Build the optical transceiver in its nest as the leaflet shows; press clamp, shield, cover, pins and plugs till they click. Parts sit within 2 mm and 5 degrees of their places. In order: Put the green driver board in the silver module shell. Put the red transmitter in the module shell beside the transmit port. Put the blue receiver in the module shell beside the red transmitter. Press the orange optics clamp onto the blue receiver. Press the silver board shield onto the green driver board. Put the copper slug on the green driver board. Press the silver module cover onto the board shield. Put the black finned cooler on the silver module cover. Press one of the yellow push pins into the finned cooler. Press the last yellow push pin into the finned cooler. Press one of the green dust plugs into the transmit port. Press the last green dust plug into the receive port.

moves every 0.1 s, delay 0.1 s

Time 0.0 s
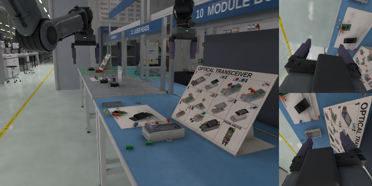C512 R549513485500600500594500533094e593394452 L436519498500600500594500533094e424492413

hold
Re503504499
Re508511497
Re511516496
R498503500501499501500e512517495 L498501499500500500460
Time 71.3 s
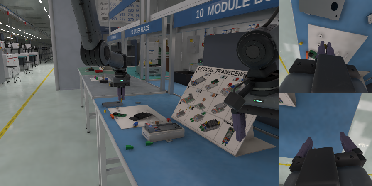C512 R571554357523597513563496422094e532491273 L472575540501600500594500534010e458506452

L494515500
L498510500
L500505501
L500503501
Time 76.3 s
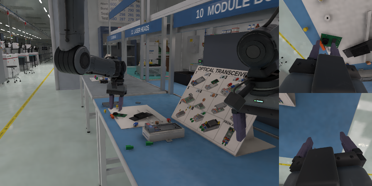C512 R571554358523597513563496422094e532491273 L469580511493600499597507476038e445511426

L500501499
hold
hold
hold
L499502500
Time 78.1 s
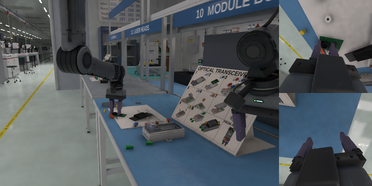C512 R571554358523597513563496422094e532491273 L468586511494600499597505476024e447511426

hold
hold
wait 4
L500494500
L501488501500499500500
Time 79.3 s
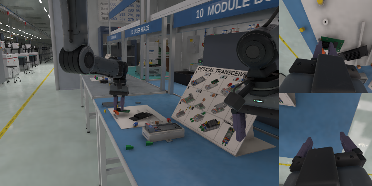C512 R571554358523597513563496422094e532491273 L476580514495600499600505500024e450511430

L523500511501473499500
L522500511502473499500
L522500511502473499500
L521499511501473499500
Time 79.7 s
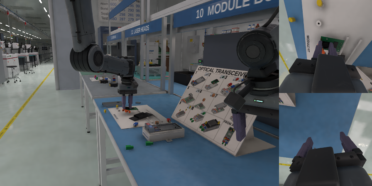C512 R571554357523597513563496422094e532491273 L486580519497600500591503541024e457510437

L521499511501472499500
L522500511501473499500
L523500510500473499500
L524500511500474499500
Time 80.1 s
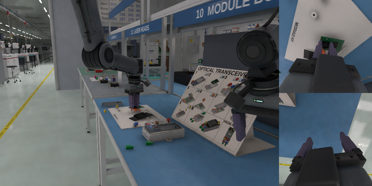C512 R571554357523597513563496422094e532491273 L494580524499600500570501571024e463508442

L523500512501477499500
L521500511500481499500
L516502508500487499500
L510502505500493500500
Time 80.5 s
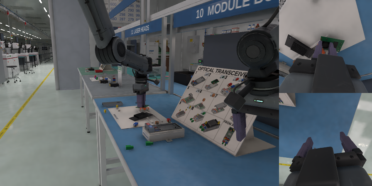C512 R571554358523596513563496422094e532491273 L504581529501600500542500591024e475503450

L504502501500497500500
hold
L500500500
hold
hold
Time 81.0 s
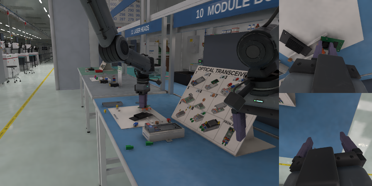C512 R571554357523597513563496422094e532491273 L505581529501600500540500592024e476502451

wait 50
L500502500
L500504500
L500505501500501500500
L501505501500504500500
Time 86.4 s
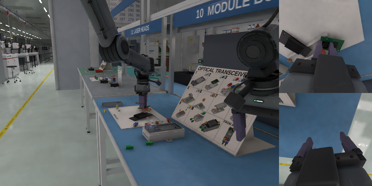C512 R571554357523597513563496422094e532491273 L505583529500600500540500592024e477502451

L501504503500509500500
L502503504500512500500
L502502504500513500500
L503501503501513500500
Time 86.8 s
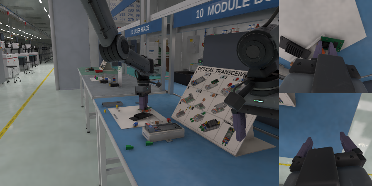C512 R571554358523597513563496422094e532491273 L506584531500600499555500584024e476502453

L502501502500510500500
L501501501500507500500
hold
hold
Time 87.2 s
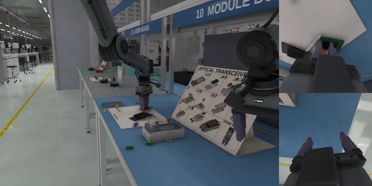C512 R571554358523597513563496422094e532491273 L507584532500600500564500577024e476502454

hold
L500500500500500500510
L500500500500500500507
hold
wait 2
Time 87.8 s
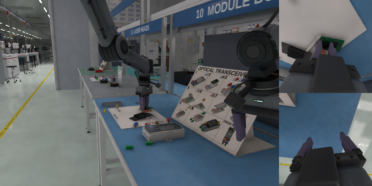C512 R571554357523597513563496422094e532491273 L507584531500600500564500577031e476502454

hold
hold
hold
L500497500
L500494501500500500469
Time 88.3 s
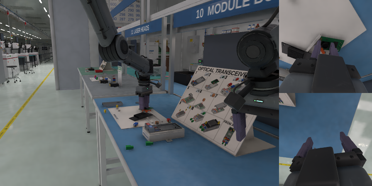C512 R571554357523597513563496422094e532491273 L507584531500600500564500577031e476502453

L500492504
L501490509500501500500
L501493516500502500500
L501497521500502500500
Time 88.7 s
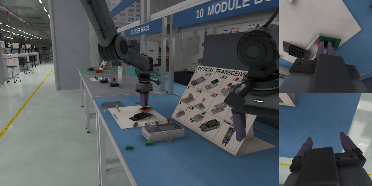C512 R571554357523597513563496422094e532491273 L507581534500600500564500577006e476501455

L501499522500502500500
L501500522500502499500
L501500522500502499500
L501501522500502500500
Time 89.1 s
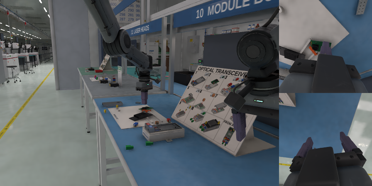C512 R571554357523597513563496422094e532491273 L507581545501600500567500574000e478494467

L501506517
L501511510
L500513504
L500512501
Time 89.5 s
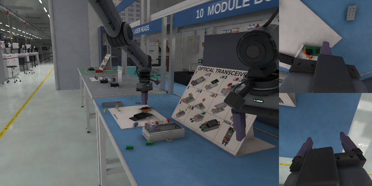C512 R571554358523597513563496422094e532491273 L507584550500600500568500574000e480488475

L501508500
L500505500
hold
hold
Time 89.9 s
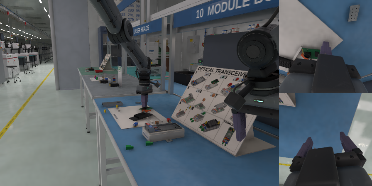C512 R571554357523597513563496422094e532491273 L507587550500600500568500574000e480484480

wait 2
L502500499
L503500498
L505500497
L506500497
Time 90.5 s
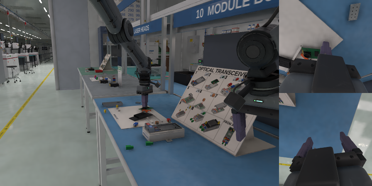C512 R571554358523597513563496422094e532491273 L508587550501600500568500574000e481484479

L507500497
L507500497
L507500496
L507500495
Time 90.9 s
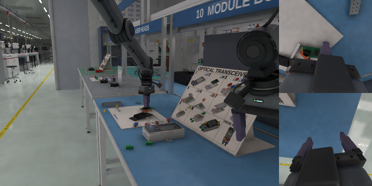C512 R571554358523597513563496422094e532491273 L511587549500600500568500574000e482484479

L506501495
L505502495
L505501495
L504501495
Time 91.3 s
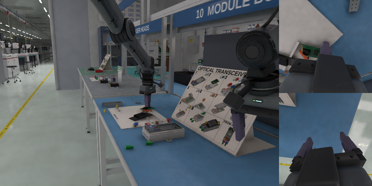C512 R570554358523597513563496422094e532491273 L512587548500600501568499574000e482484478

hold
hold
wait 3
L504502495499501499500
L505502495499502499500
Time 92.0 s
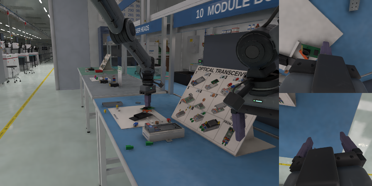C512 R570554358523597513563496422094e532491273 L512587548500600501568500574000e483484478

L506502494499503500500
L507501493499504500500
L507502492499505499500
L507502491499506499500
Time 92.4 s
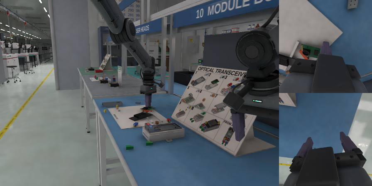C512 R570554358523597513563496422094e532491273 L513587548500600501571499570000e483485477

L508503490498506499500
L508503489498506500500
L508503489498505500500
L508504488498504499500
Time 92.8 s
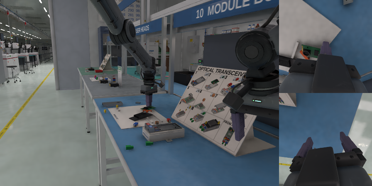C512 R570554358523597513563496422094e532491273 L514586548499600502576499565000e483486476

hold
L506505488497502499500
hold
hold
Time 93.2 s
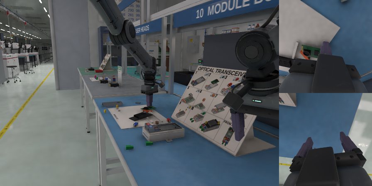C512 R570554358523597513563496422094e532491273 L515586548500600502578499563000e483486476

hold
L506504489
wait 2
L507504489
L507504489498502499500
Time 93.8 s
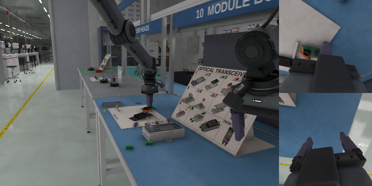C512 R570554358523597513563496422094e532491273 L515586547500600501578499562000e483486476

L508504488498503499500
L509505488498504499500
L510505487498504499500
L511505486497504500500
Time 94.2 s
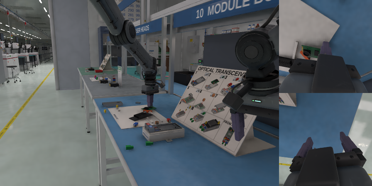C512 R570554358523597513563496422094e532491273 L516586547500600502580499559000e483486475

L511505486497504500500
L511505486497504499500
L510505486
L509505486
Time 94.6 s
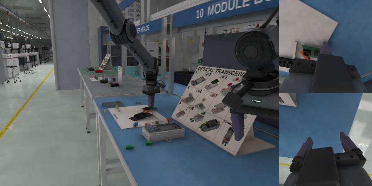C512 R570554358523597513563496422094e532491273 L517586547499600502583500556000e484485476

hold
hold
hold
hold
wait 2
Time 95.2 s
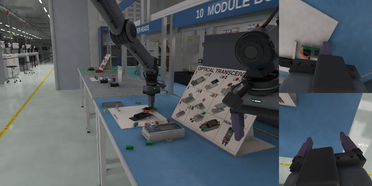C512 R570554358523597513563496422094e532491273 L517587546499600502583500556000e484485476

hold
hold
hold
hold
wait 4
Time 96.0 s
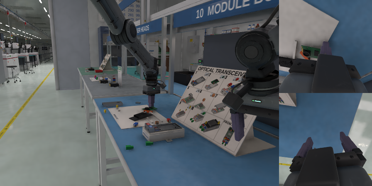C512 R570554358523597513563496422094e532491273 L517587546499600501583500556000e484485476

hold
hold
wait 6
L508503491
hold
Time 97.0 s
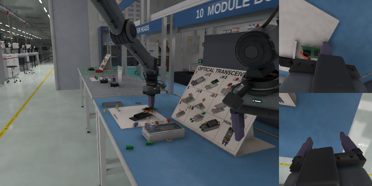C512 R570554358523597513563496422094e532491273 L518587545499600501583500555000e484485476

hold
hold
hold
hold
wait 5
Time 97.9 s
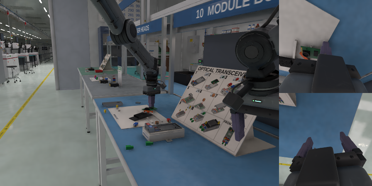C512 R570554358523597513563496422094e532491273 L518587545499600501583500555000e484485476

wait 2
L507502492499501499500
hold
L504502496
hold
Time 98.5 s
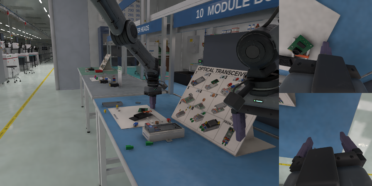C512 R571554357523597513563495422094e532491273 L520588542500600500584500554000e485486474

hold
hold
hold
hold
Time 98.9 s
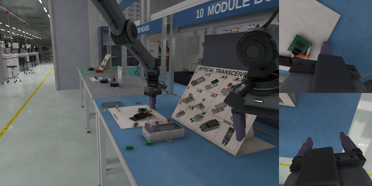C512 R571554357523597513563496422094e532491273 L519588543500600500584500555000e484486475

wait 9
L500499500500500500534
L500496500
L500491499500499500500
L498484497500491500500
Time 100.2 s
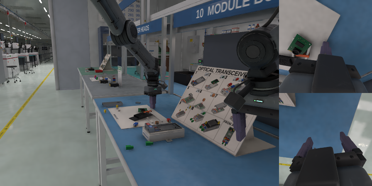C512 R571554358523597513563496422094e532491273 L520586543500600500584500555010e484488472

L495480494500483500500
L490486486499476500500
L486496479499470500500
L483501476500467501500e493517473
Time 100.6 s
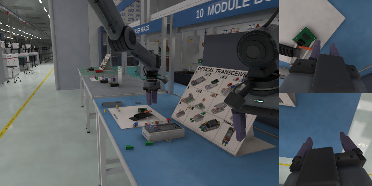C512 R571554358523597513563496422094e532491273 L516580539501600500565500576034e483496461

L483502477500467501500
L484502478500470501500
L485501479500473501500
L487501481500478500500
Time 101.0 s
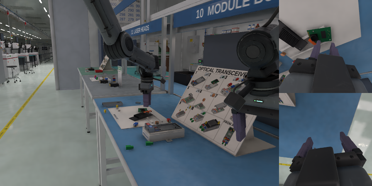C512 R571554358523597513563496422094e532491273 L509580529500600500522500597034e480501451

L489502485499484500500
L492501490499490501500
L495500494500495501500
hold
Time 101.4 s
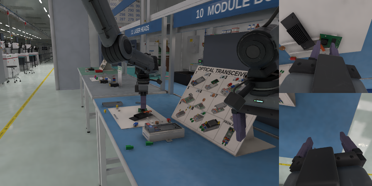C512 R571554357523597513563496422094e532491273 L505580523500600500500500600034e479503446

hold
L500500500500500500500
hold
hold
hold
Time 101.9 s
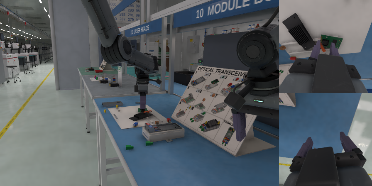C512 R571554357523597513563496422094e532491273 L505581522500600500500500600034e479503446

L500502500
L500505500
L500507500
L500508500
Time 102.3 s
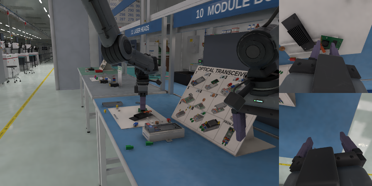C512 R571554357523597513563496422094e532491273 L505583522500600500500500600034e480503446

L500507500
L501504500
hold
hold
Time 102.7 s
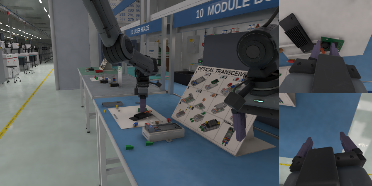C512 R571554357523597513563496422094e532491273 L505584522500600500500500600034e481502446

L500500500500500500466
hold
hold
hold
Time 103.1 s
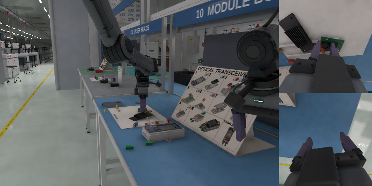C512 R571554357523597513563496422094e532491273 L505584522500600500500500600030e481502446

hold
hold
hold
L499500502
L499500504500498500500
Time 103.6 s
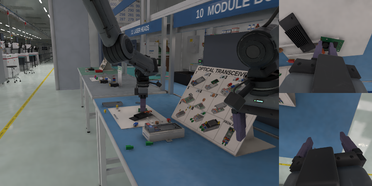C512 R571554357523597513563496422094e532491273 L505584523500600500500500600024e481502446

L498500508500496500500
L496500511500494500500
L495500513500492500500
L495500513500492500500
